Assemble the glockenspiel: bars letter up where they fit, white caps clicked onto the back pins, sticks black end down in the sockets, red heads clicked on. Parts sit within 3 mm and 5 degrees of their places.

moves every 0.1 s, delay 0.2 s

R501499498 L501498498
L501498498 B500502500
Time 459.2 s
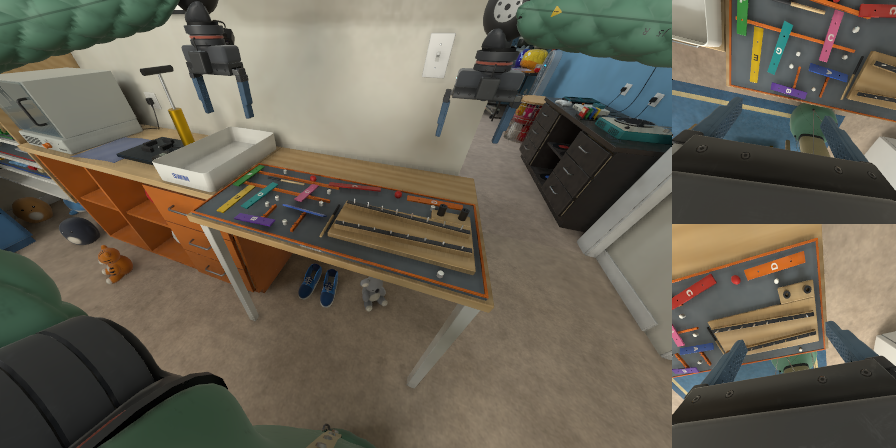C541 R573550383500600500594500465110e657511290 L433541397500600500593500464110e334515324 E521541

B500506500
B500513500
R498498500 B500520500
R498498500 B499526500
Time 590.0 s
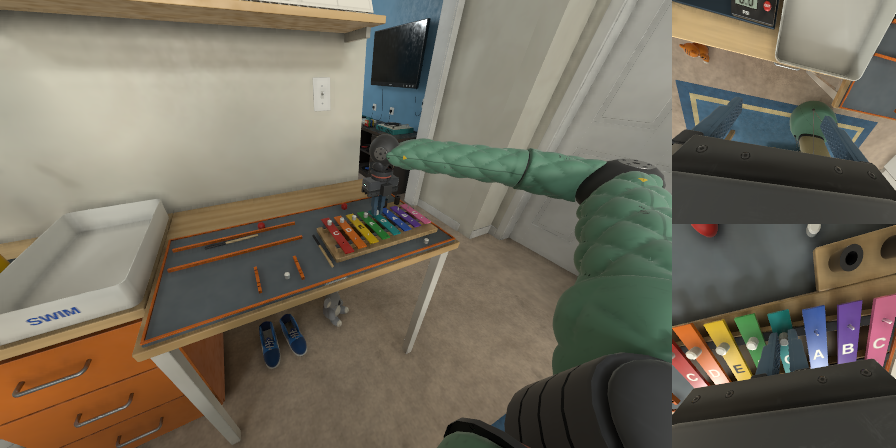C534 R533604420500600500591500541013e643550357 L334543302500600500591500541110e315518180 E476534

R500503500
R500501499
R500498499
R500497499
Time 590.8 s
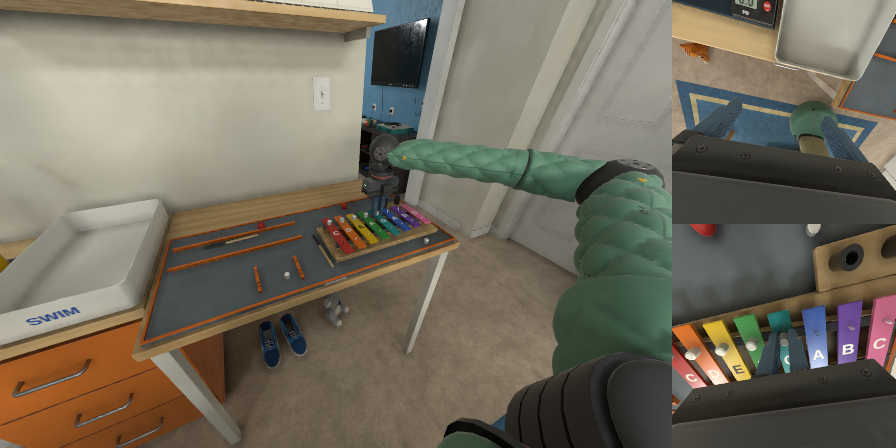C534 R533604420500600500591500541013e643550357 L334543302500600500591500541110e315518180 E476534

R500498499
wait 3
R500498499500500500510
R500498499500500500507
hold
hold
R501497499
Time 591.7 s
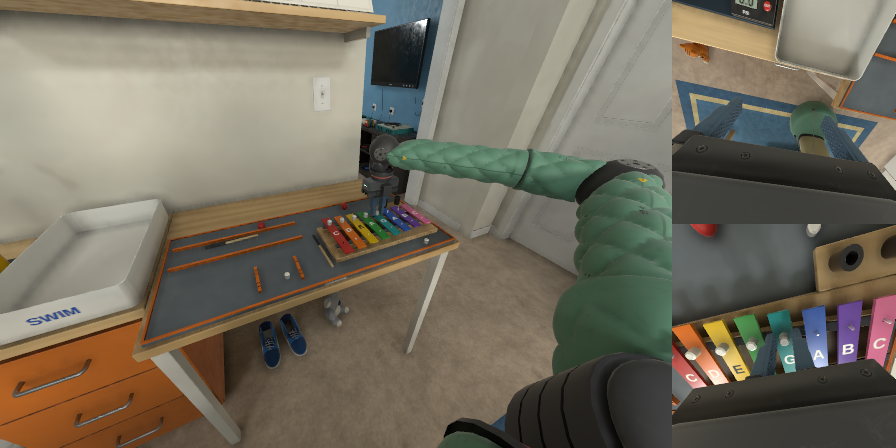C534 R533604420500600500591500541020e643550357 L334543302500600500591500541110e315518180 E476534

R501492500
R500486500
R500480499
R496479495
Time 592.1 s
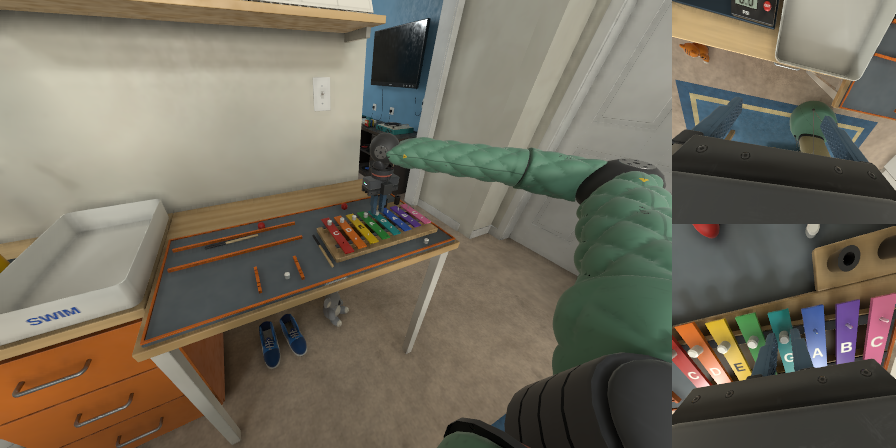C534 R533602420500600500591500541020e643550357 L334543302500600500591500541110e315518180 E476534

R485481485
R472487473
R462496463e480493516
R456503457500500500506
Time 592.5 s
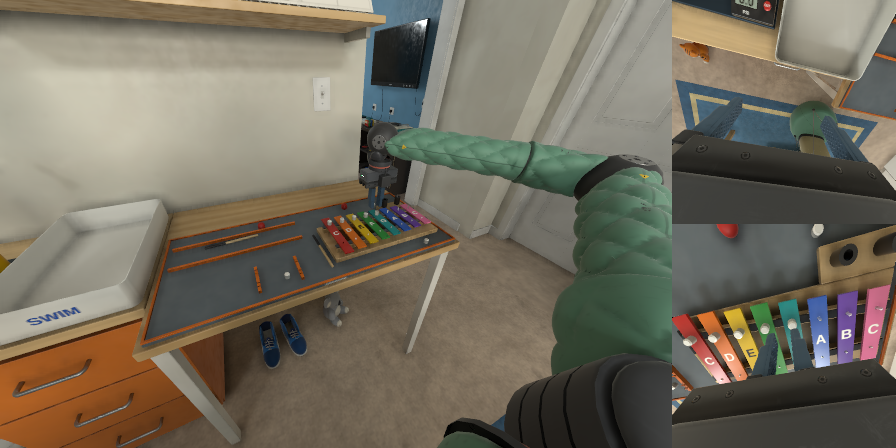C534 R529595416500600500591500541020e642548358 L334543302500600500591500541110e315518180 E476534

R455505456
R454505456
R453505456e466496524
R454506456e463494524
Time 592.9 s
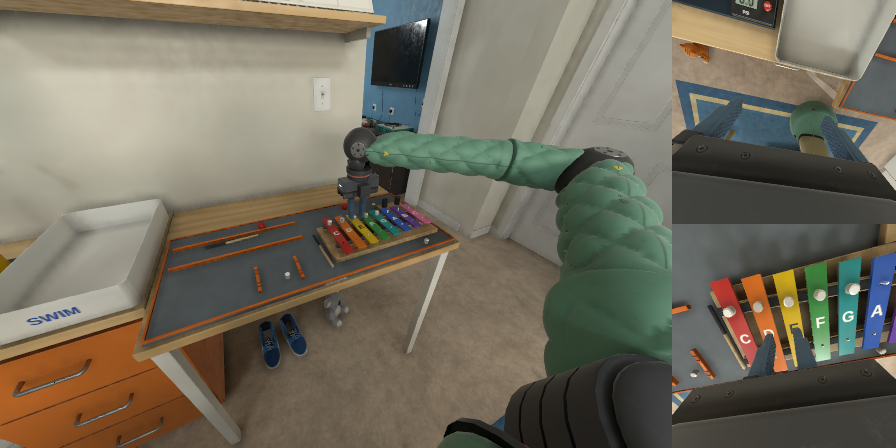C534 R511596399501600501591499541026e634546364 L334543302500600500591500541110e315518180 E476534

R454506455e458496525
R455506456e457496524
R455505456
R455505456
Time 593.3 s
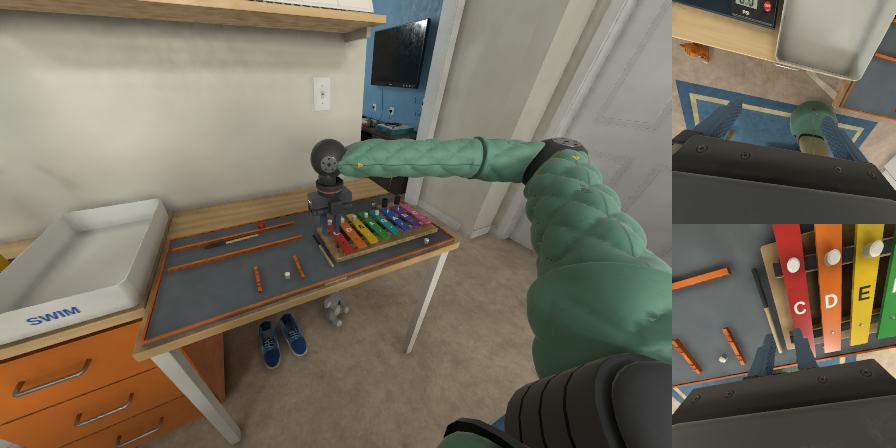C534 R492599381501600501591499541026e620544374 L334543302500600500591500541110e316518180 E476534

R456506457
R460509462e448499519
R471511472
R482510480
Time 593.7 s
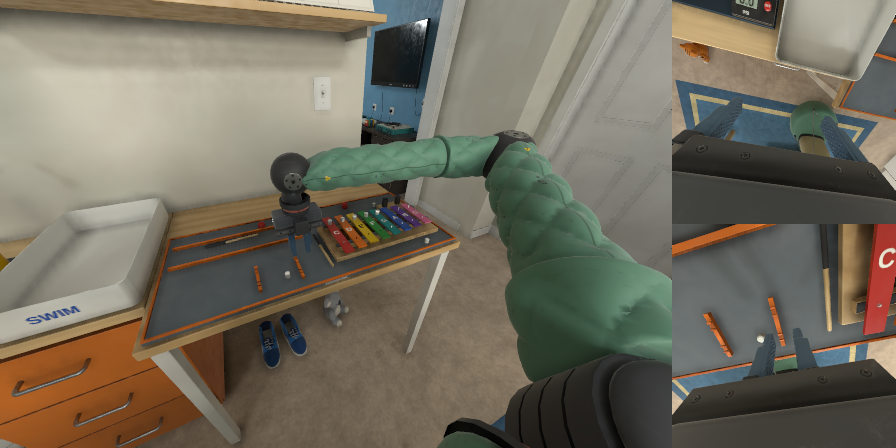C534 R473601363501600501591499541026e599542383 L334542302500600500591500541110e316518180 E476534

R493506490
hold
hold
hold
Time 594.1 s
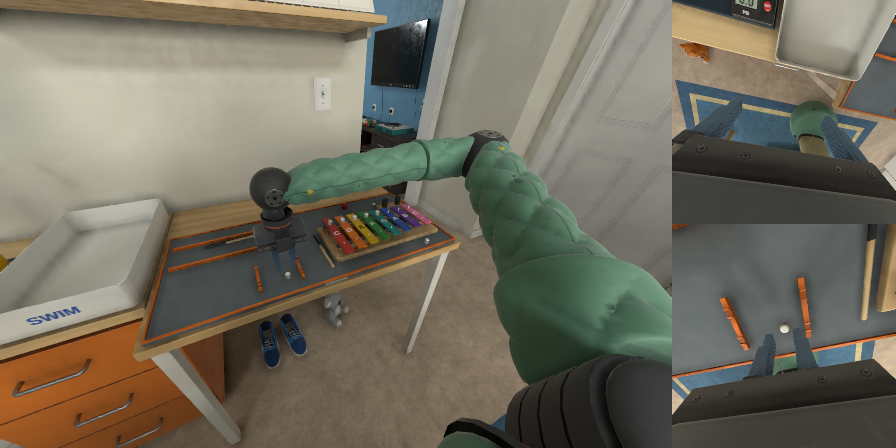C534 R466606356500600501591499541026e588543387 L334543302500600500591500541110e316518180 E476534

hold
hold
R502499500
hold
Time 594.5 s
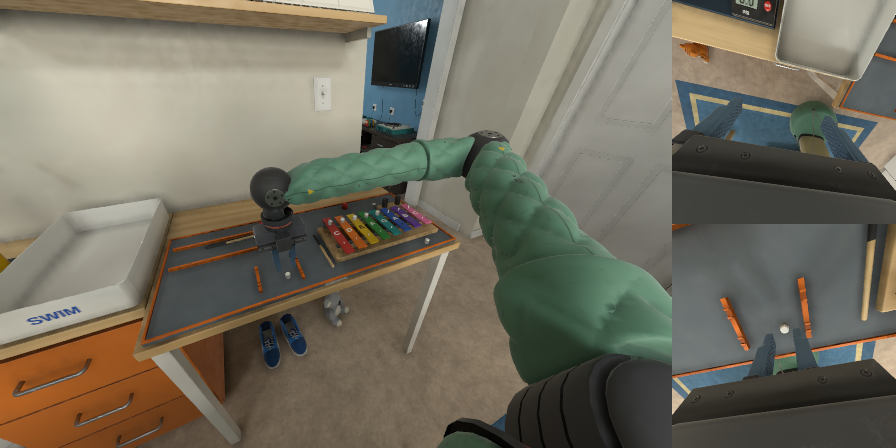C534 R466606356500600500591500541026e588543387 L334543302500600500591500541110e316518180 E476534

hold
R501499500
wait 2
R501506499
R501514499
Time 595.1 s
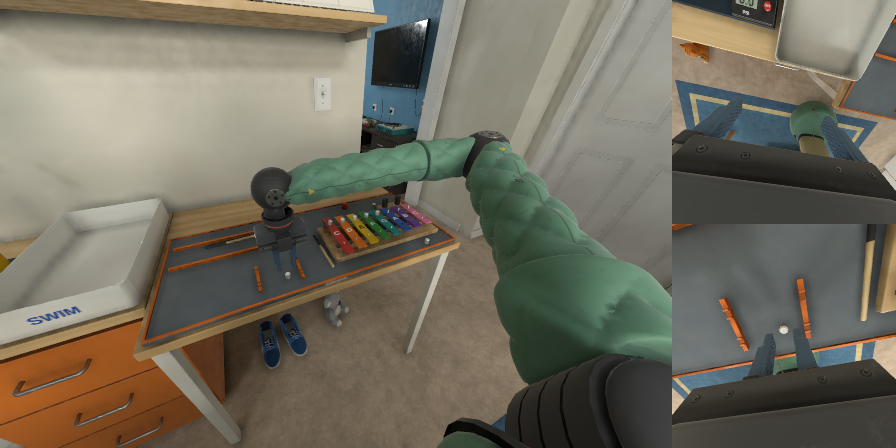C534 R466606356500600500591500541026e588543387 L334543302500600500591500541110e316518180 E476534

R501517499
R501514500
R501511499
R501507499
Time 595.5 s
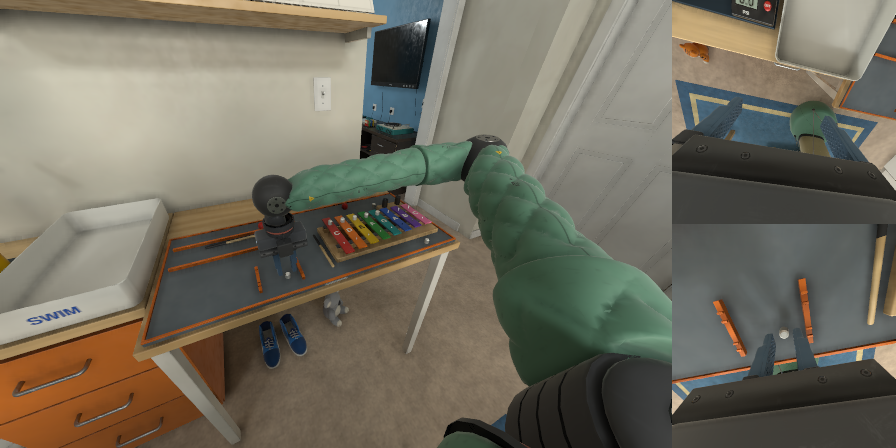C534 R466611356500600500591500541026e588546387 L334543302500600500591500541110e316518180 E476534

R501503499
hold
R501499500
R501499500500500500474
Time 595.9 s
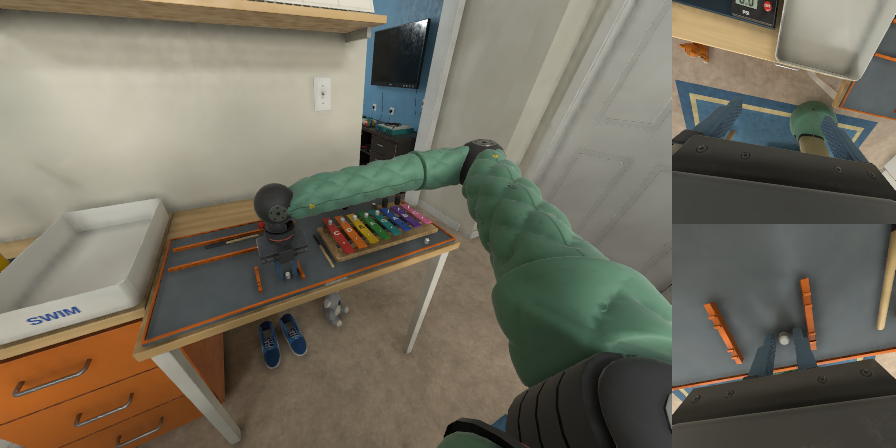C534 R466614356500600500591500541026e587548388 L334543302500600500591500541110e316518180 E476534

hold
hold
hold
hold
hold
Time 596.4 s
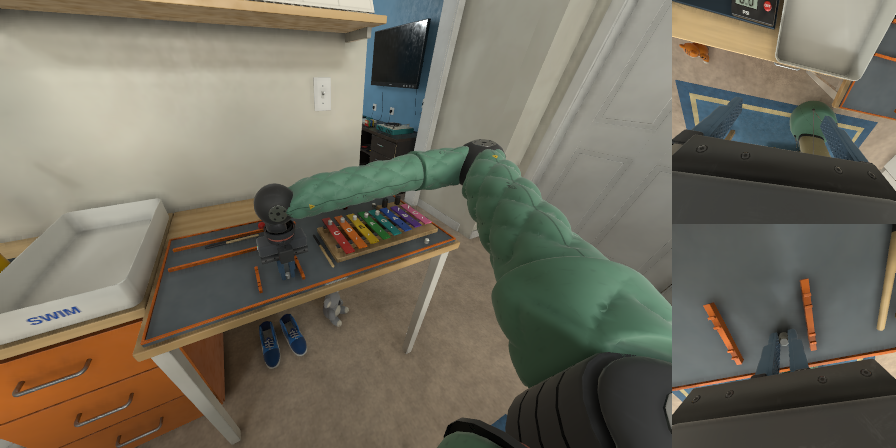C534 R466615356500600500591499541013e587548388 L334543302500600500591500541110e316518180 E476534

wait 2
R501495500
R501490500
R501484499e499492500
R503481500e501490499
R512480509e514492496
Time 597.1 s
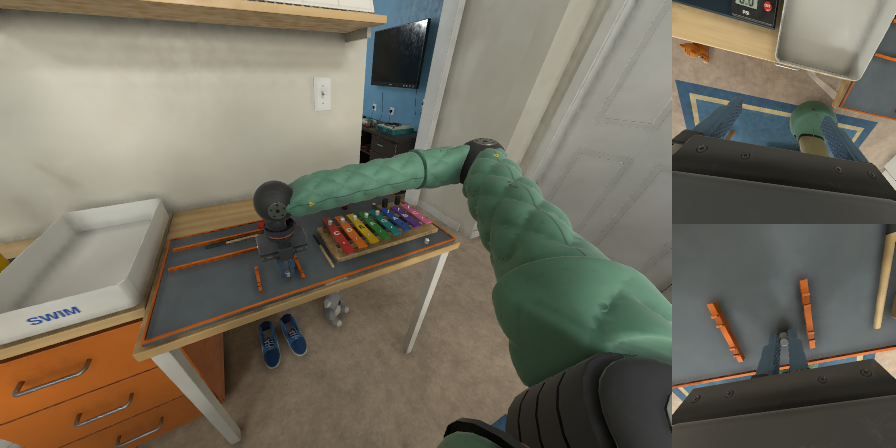C534 R466612356500600500591500541013e587547387 L334543302500600500591500541110e316518180 E476534

R523480519e527496492
R536483530e541498486
R544489536e549501482
R548492540e552504479
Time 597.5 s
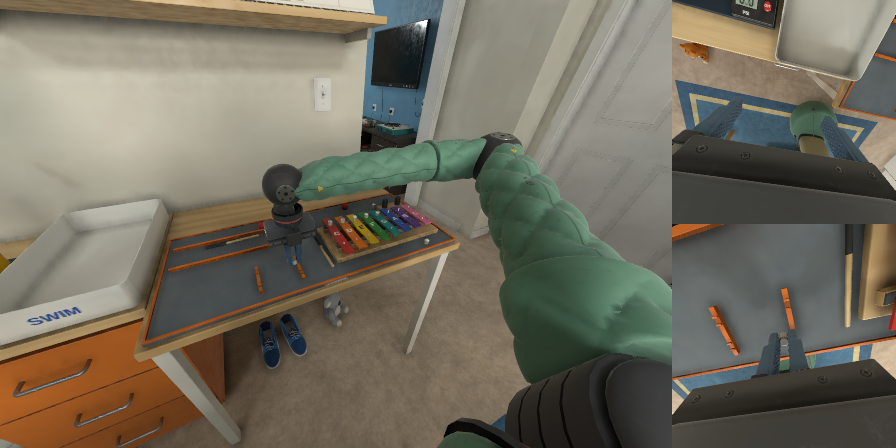C534 R472605361500600500591500541013e594543385 L334543302500600500591500541110e316518180 E476534

R549491541500500500500e548505478
R548493541e544506478
R548493541
R548493541
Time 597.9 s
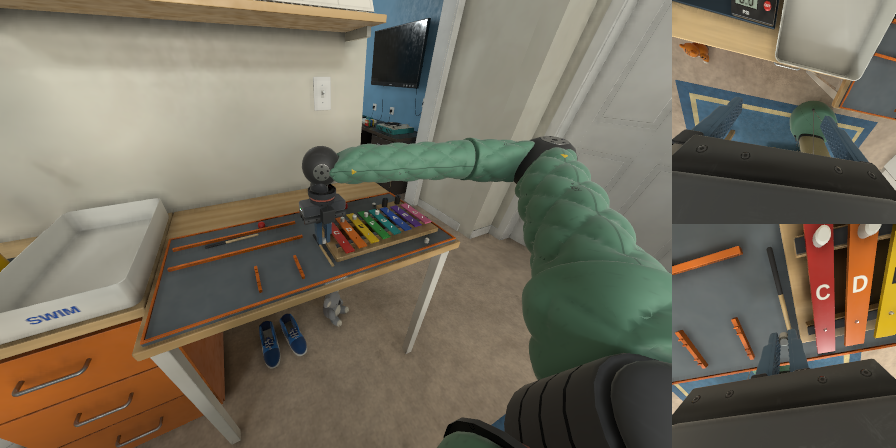C534 R492601378500600500591501541013e615544376 L334542302500600500591500541110e316518180 E476534

R549492541
R549493540e527504480
R549493540e524502481
R548492541e521503483
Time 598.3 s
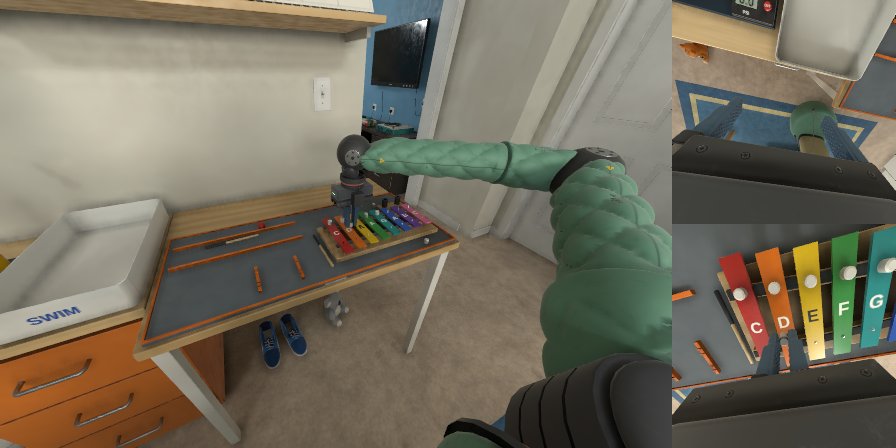C534 R511598396500600500591501541013e632547366 L334543302500600500591500541110e315518180 E476534

R548493541e519504484
R546496539e515505487
R544500537e511504490
R534507529
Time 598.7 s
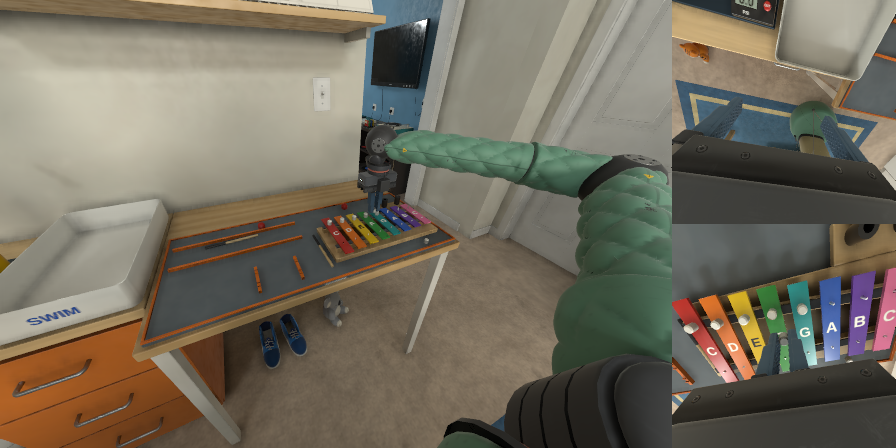C534 R531596413500600500591501541013e643548357 L334543302500600500591500541110e315518180 E476534

R523514518
R510511508
hold
hold
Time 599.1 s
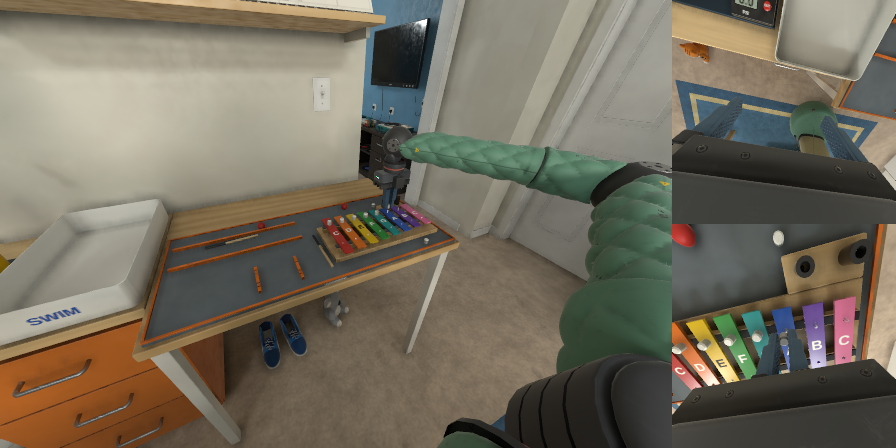C534 R544600424500600500591500541013e648550353 L334543302500600500591500541110e315518180 E476534

hold
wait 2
R499498498
hold
hold
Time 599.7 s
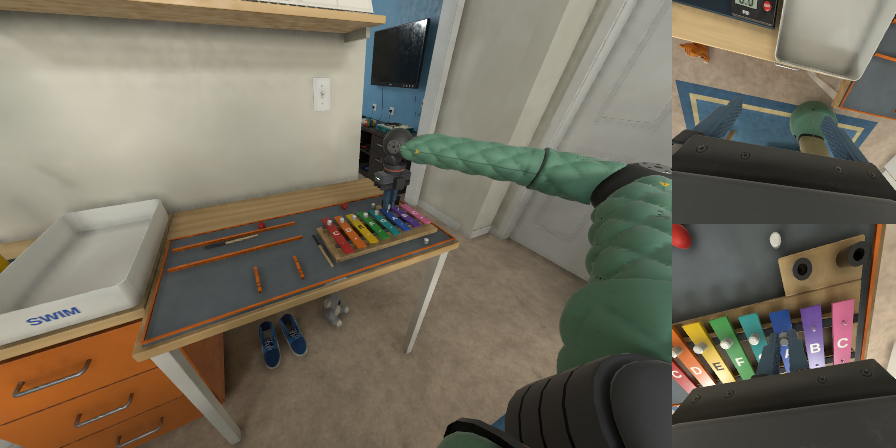C534 R544600424500600500591500541013e648550353 L334543302500600500591500541110e315518180 E476534

hold
R501500499
R501501500
R501502500
R500503499
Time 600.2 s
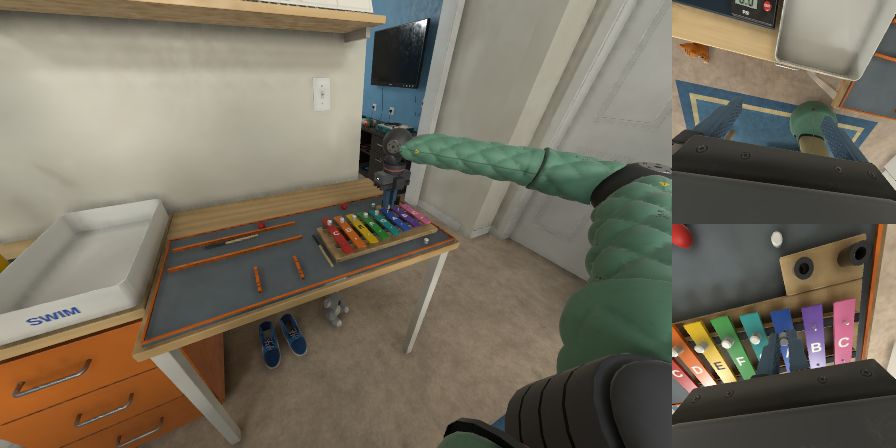C534 R543600424500600500591500541013e648550353 L334543302500600500591500541110e315518180 E476534

R500504499
R501504499
R501504499
R500505499
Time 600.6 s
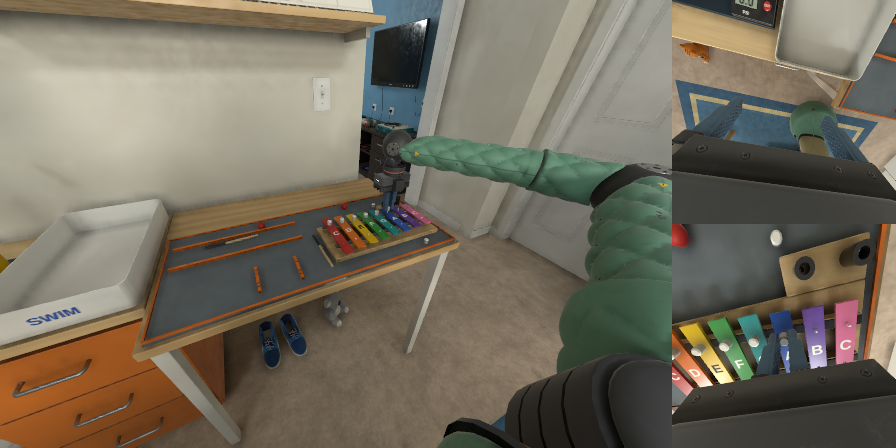C534 R543602424500600500591500541013e648551353 L334543302500600500591500541110e315518180 E476534

R500505500
R500505500
R500506500
hold
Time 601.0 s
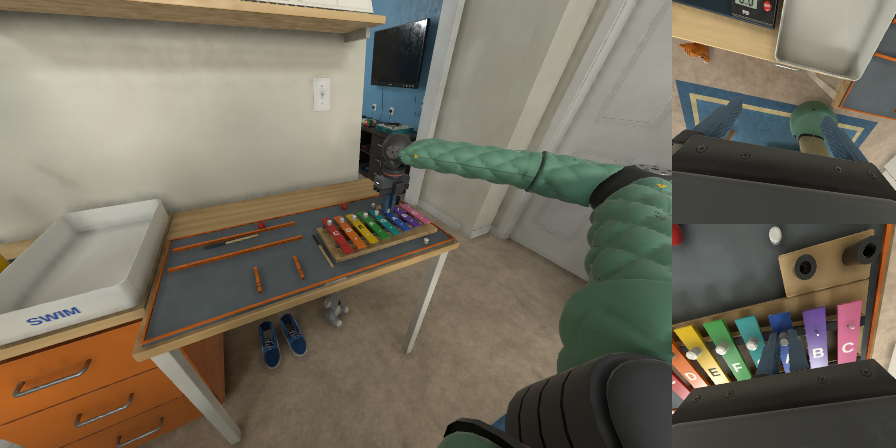C534 R543604424500600500591500541013e648551353 L334543302500600500591500541110e315518180 E476534

R500504500
R500501500
R500499500
R500498500
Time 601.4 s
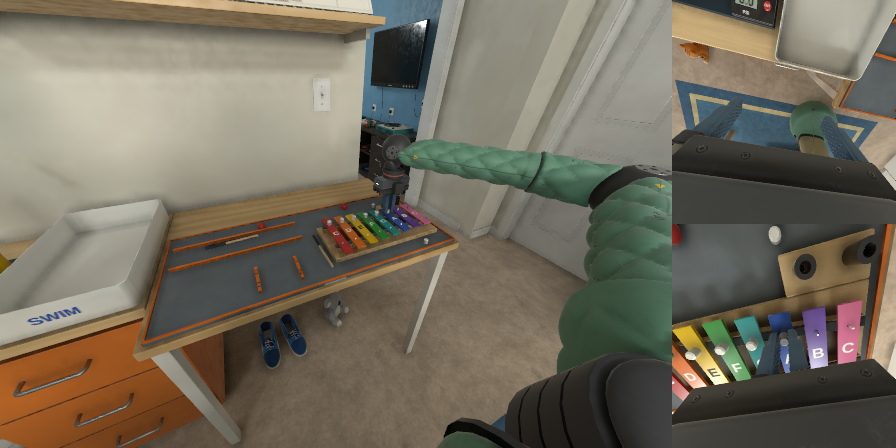C534 R544604425500600500591500541013e648552353 L334543302500600500591500541110e315518181 E476534

hold
hold
hold
R500497500
R500496500
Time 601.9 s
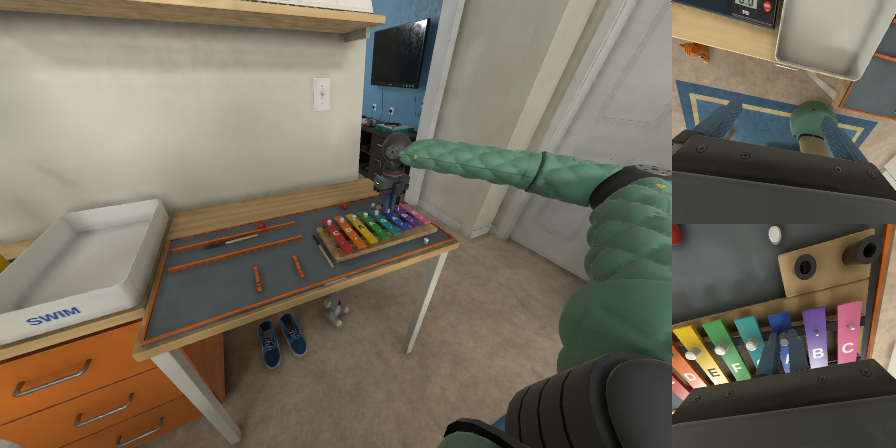C534 R544604424500600500591500541013e648552353 L334543302500600500591500541110e315518180 E476534

hold
hold
R500498499500500500500
hold
hold
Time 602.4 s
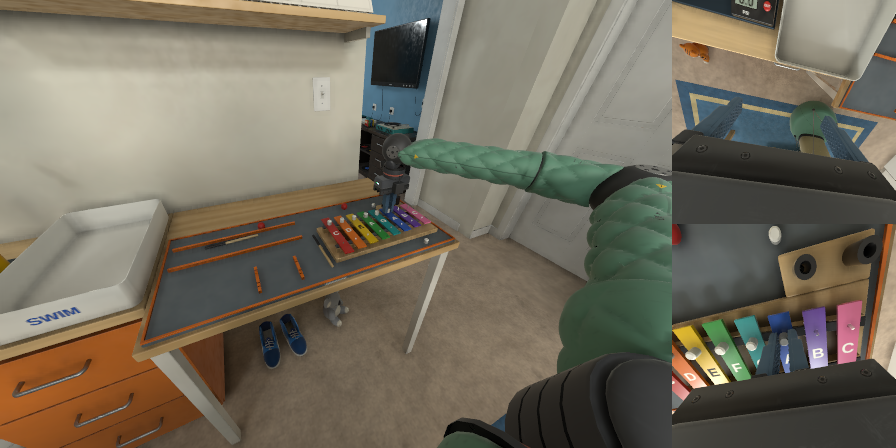C534 R544604424500600500591500541013e648552353 L334543302500600500591500541110e315518180 E476534

hold
hold
hold
hold
hold
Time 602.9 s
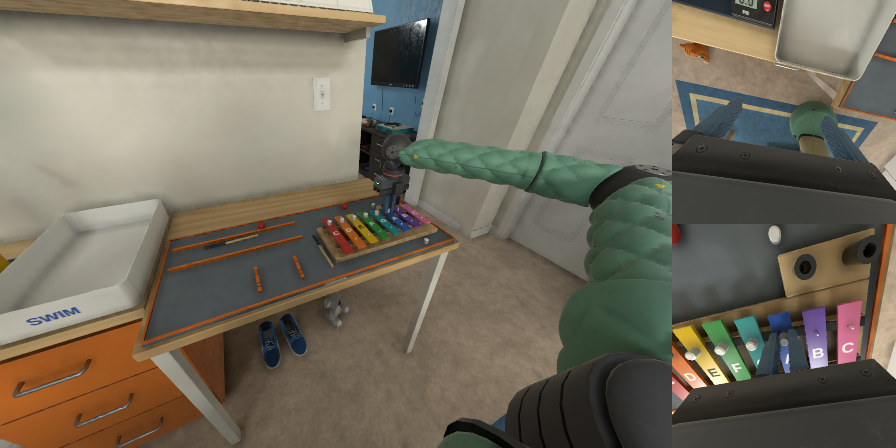C534 R544604424501600500591500541013e648552353 L334543302500600500591500541110e315518180 E476534

R500498499500500500510
R500498499500500500507
hold
R501499499
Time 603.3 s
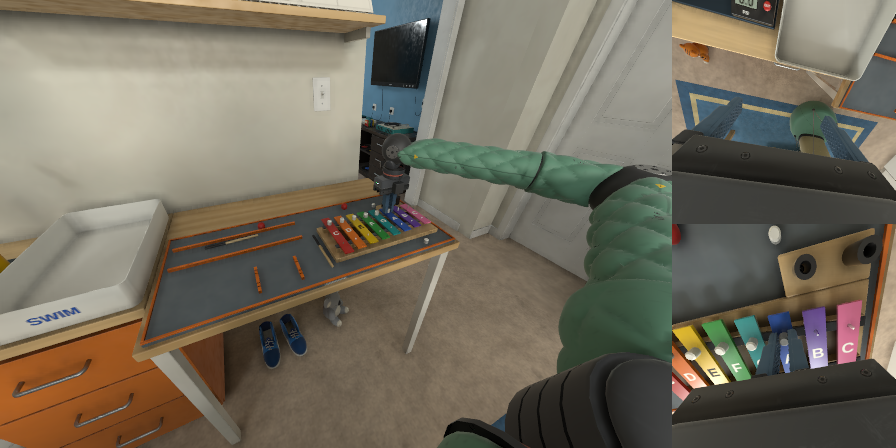C534 R544604424501600500591500541019e648552353 L334543302500600500591500541110e315518180 E476534

R501498499
R500493500
R500487500501500501500
R500482499
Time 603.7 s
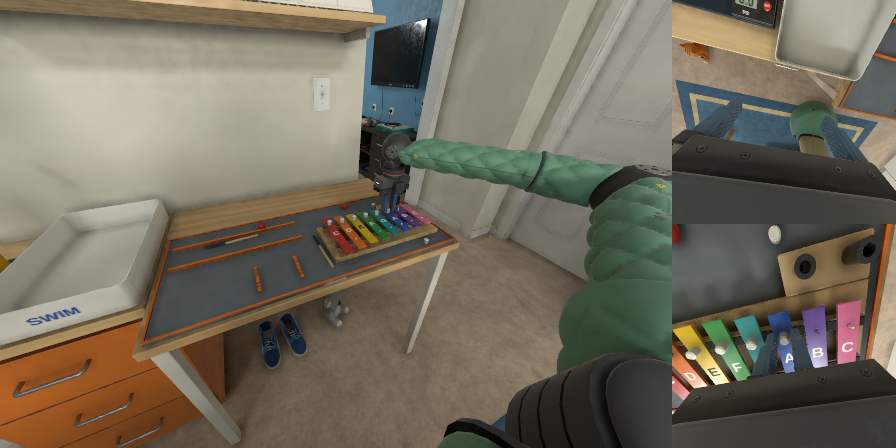C534 R544604424501600499591500541020e648552353 L334543302500600500591500541110e315518180 E476534

R499481502
R496482513
R493485526
R489492540
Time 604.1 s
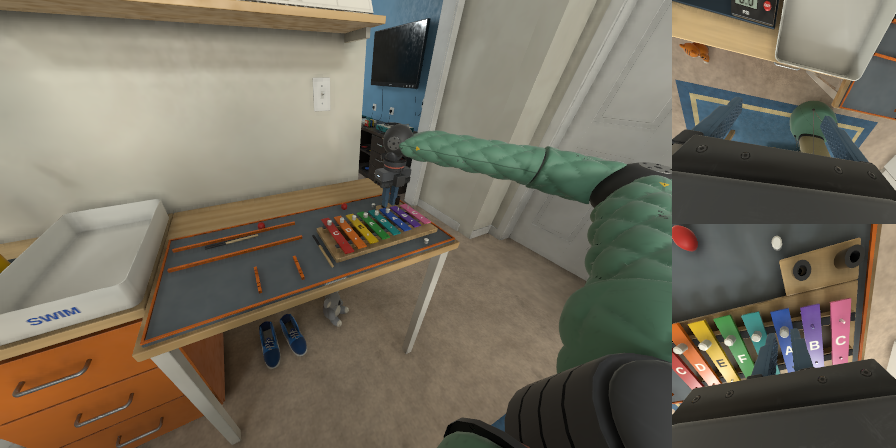C534 R543597425500600500591500541020e648550353 L334543302500600500591500541110e315518180 E476534

R486501548500500500506e466495529
R486512547e464497529
R489519540
R494523525
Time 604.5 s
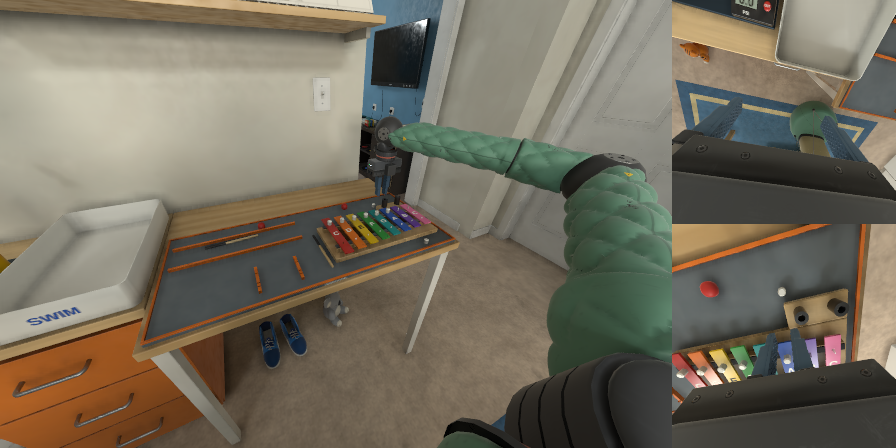C534 R538596442500600499591501541020e638549361 L334543302500600500591500541110e315518180 E476534

R497522511
R500515503
hold
hold
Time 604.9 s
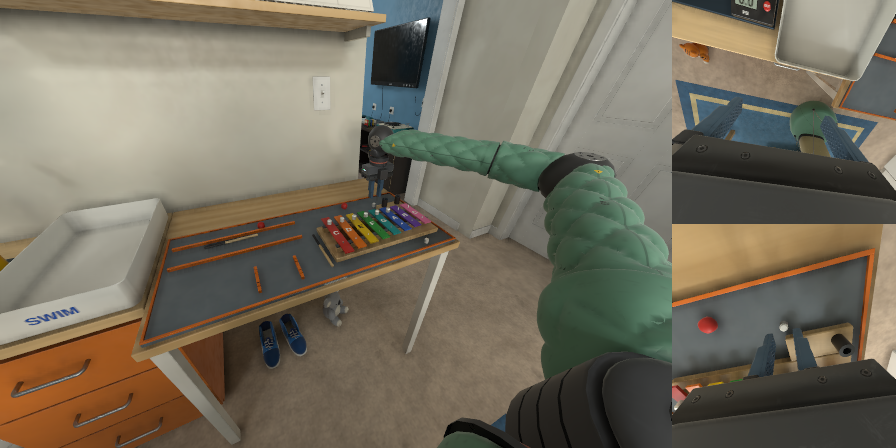C534 R536605452500600500591500541026e631550367 L334542301500600500591500541110e315518180 E476534

R500500499
R500507499
R500515498
R501517498
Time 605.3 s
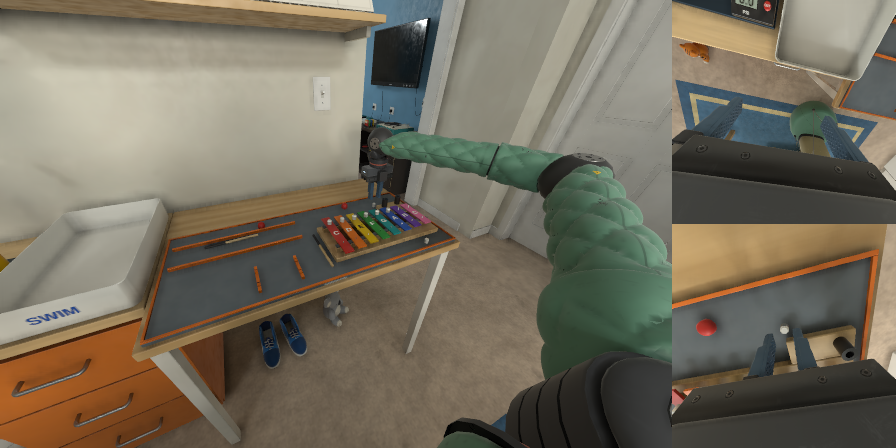C534 R536606452500600500591500541026e630550367 L334542302500600500591500541110e315518180 E476534

R501513499
R501509500
R500506499
R500503499
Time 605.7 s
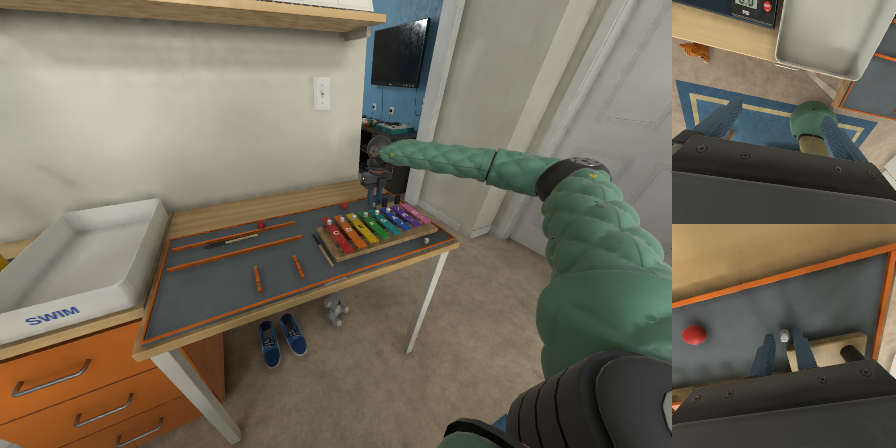C534 R536613451500600500591500541026e631553367 L334542302500600500591500541110e315518180 E476534

hold
hold
R500498499500500500474
hold
hold
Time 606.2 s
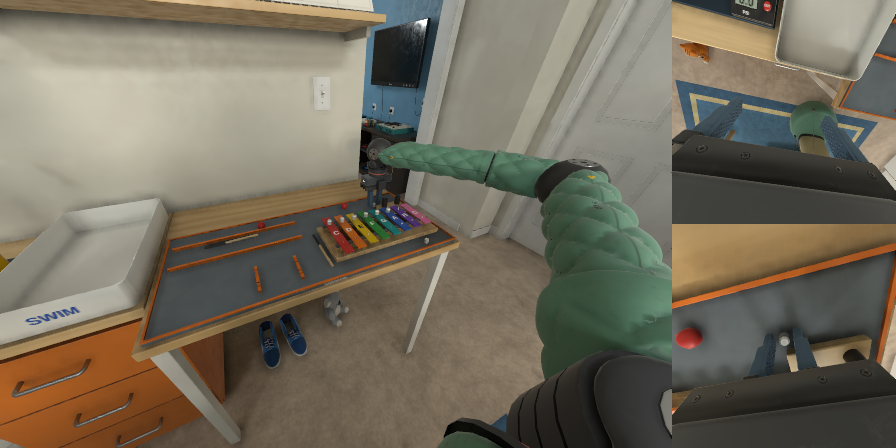C534 R536614452500600500591500541026e631553367 L334542302500600500591500541110e315518180 E476534

hold
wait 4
R501495499
R501490499
R501484499
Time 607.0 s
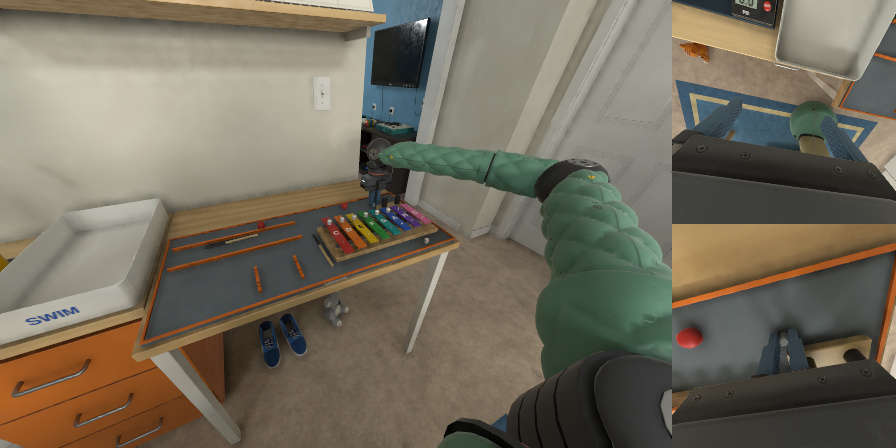C534 R535614451500600500591500541013e630553367 L334542302500600500591500541110e315518180 E476534

R501479499e495491503
R502471497
R505463493
R516465479
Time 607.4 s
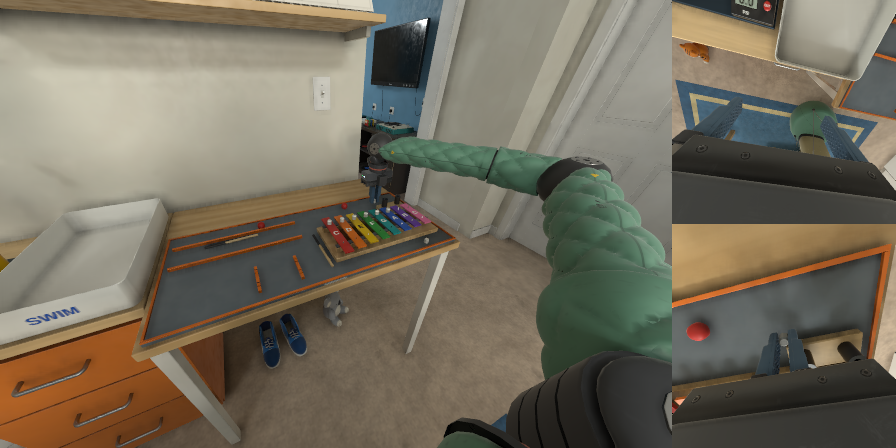C534 R536609451500600500591500541013e631551367 L334542302500600500591500541110e315518180 E476534

R527472466
R534488457
R534503456
R528513465
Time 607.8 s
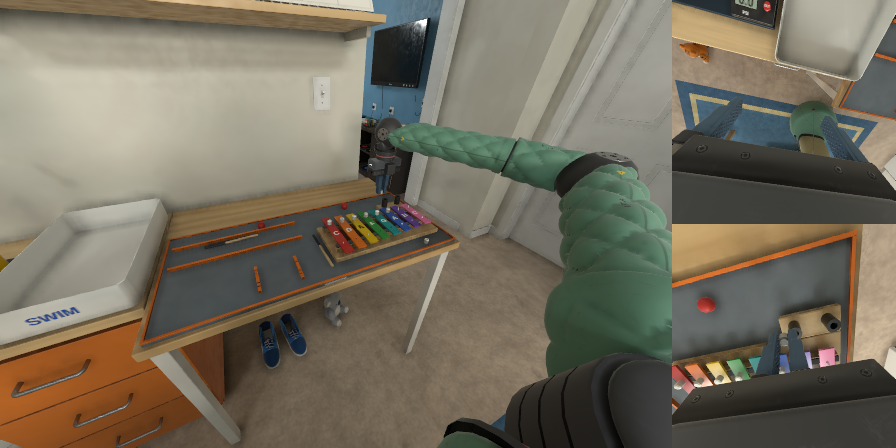C534 R542596444500600501591500541013e639548361 L334543301500600500591500541110e316518180 E476534

R520515475e518505482
R510510486
hold
hold
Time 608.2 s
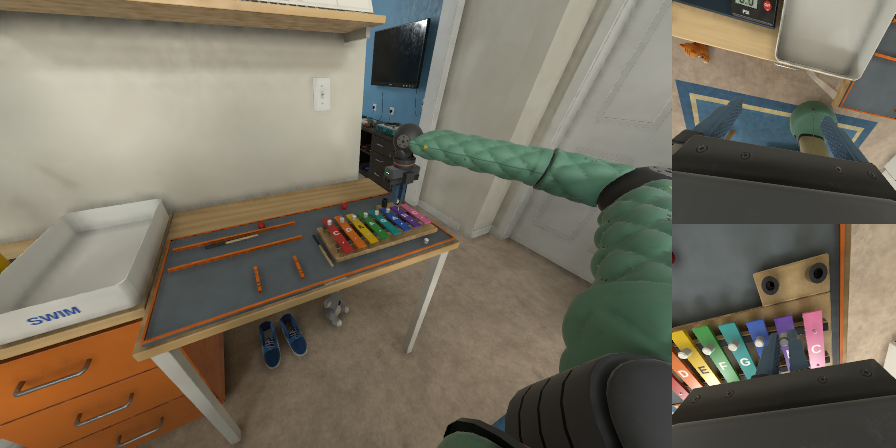C534 R553599430500600500591500541013e651552350 L334542302500600500591500541110e315518180 E476534

hold
R500499499
R500500499
R500502499
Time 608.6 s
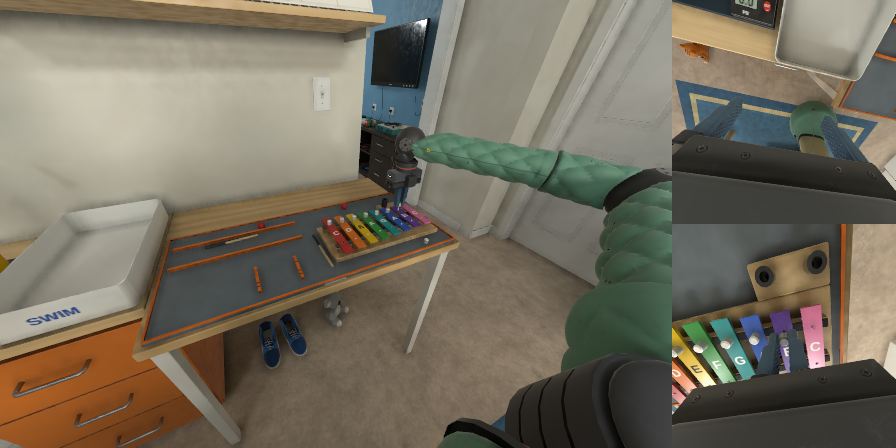C534 R554600428500600500591500541013e652552348 L334543302500600500591500541110e315518180 E476534

R500503499
R500504499
R501504499
R501504499
